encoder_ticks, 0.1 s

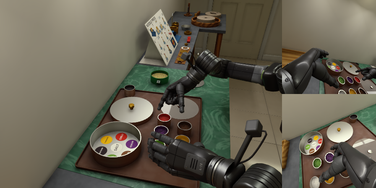R joints 70 53 -45 126 61 -90 126, 493 -166 151, 28 70 -66, 66 -64 -40, 72, tips 15 -12 123, 15 106 124, 6 43 74, -10 40 66, -21 39 60. L joints 51 36 -10 120 68 -71 61, 501 120 260, 13 -85 -50, -97 0 -24, 96, tips 15 12 123, 21 -106 124, 4 -106 125, -13 -107 122, -28 -104 102. Torso joints 224. Camera 565 547 676, 4 -84 -54, -100 -5 -1
2847,2652,1536,3478,2740,1021,3485,72,15,-12,123,15,106,124,6,43,74,-10,40,66,-21,39,60,2632,2457,1932,3413,2821,1245,2741,96,15,12,123,21,-106,124,4,-106,125,-13,-107,122,-28,-104,102,224

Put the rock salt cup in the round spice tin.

2933,2565,1408,3469,2716,996,3468,72,15,-12,123,15,106,124,6,43,75,-10,40,66,-21,39,60,2630,2457,1933,3414,2822,1246,2740,96,15,12,123,21,-106,124,4,-106,125,-13,-107,122,-28,-104,102,225
